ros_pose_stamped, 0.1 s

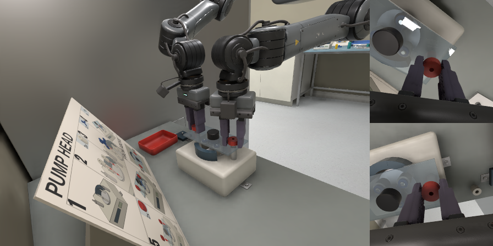R 615 -64 945, 0 0 -100, -8 -100 0, 26. L 618 73 946, 1 0 -100, -40 92 0, 26. Base. Camera 963 338 1199, -55 -73 -41, -76 64 -12
right_pose: {position: {x: 0.6151, y: -0.0640, z: 0.9455}, orientation: {x: -0.999, y: 0.041, z: 0.002, w: 0.001}}
right_gripper: {position: 0.0264}
left_pose: {position: {x: 0.6180, y: 0.0727, z: 0.9462}, orientation: {x: -0.204, y: 0.979, z: -0.001, w: 0.006}}
left_gripper: {position: 0.0263}
base: {forward: 0.0000, left: 0.0000, turn_left: 0.000}

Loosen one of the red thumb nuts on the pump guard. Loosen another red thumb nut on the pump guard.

right_pose: {position: {x: 0.6163, y: -0.0657, z: 0.9455}, orientation: {x: -0.996, y: -0.095, z: -0.001, w: -0.001}}
right_gripper: {position: 0.0414}
left_pose: {position: {x: 0.6154, y: 0.0720, z: 0.9462}, orientation: {x: -0.330, y: 0.944, z: 0.000, w: 0.000}}
left_gripper: {position: 0.0413}
